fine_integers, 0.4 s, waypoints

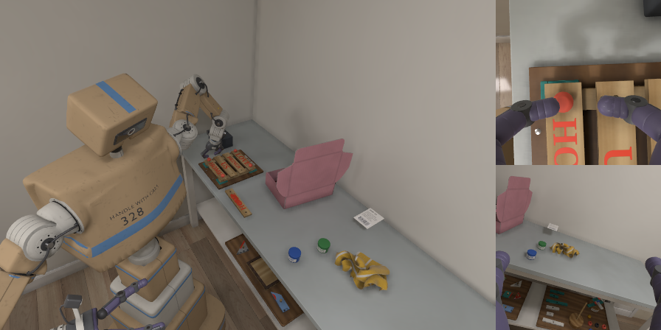R 370 -261 415, 51 86 -7, 83 -46 33, 126, tips 0 -74 146, 0 74 147. L -115 643 66, -35 20 -91, 48 88 1, 32, tips 0 25 130, 0 -24 131. Base. Camera 690 -439 1030, -37 70 -61, 87 48 3
36984,-26086,41538,-15545,-12705,-17563,12610,0,-7439,14612,0,7364,14674,-11540,64275,6646,-6751,-26484,-1524,3209,0,2473,12994,0,-2396,13097,0,0,0

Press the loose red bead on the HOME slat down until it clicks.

36999,-26109,41542,-15538,-12712,-17571,12610,0,-7437,14613,0,7361,14675,-11275,64966,5077,-6748,-26474,-1529,3216,0,2440,12995,0,-2404,13086,7,-7,-2
